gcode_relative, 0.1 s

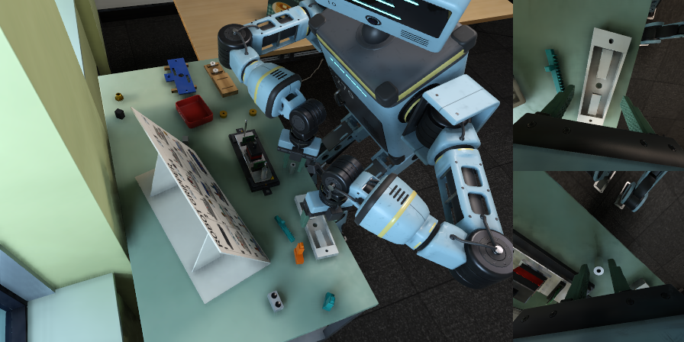R 350 72 37, 0 0 -100, -74 68 0, 34. L 383 263 50, 0 -1 -100, -98 22 -1, 82. Base. Camera 801 544 874, -33 -48 -81, -89 46 9

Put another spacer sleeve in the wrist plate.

T1 G91 G1 X0.0 Y0.0 Z-1.9
